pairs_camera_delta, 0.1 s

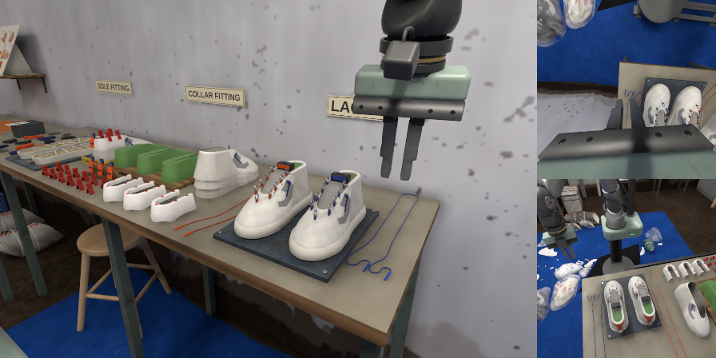R 162 -14 407, 6 87 49, -92 -15 37, 12. Base. Camera 374, 0 -93 -36

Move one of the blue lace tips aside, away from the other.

position x=+11 y=-2 z=+54 rotation rx=+2.3 ry=-1.8 rz=-1.7 | base forward=+0 left=+0 turn_left=+0.0
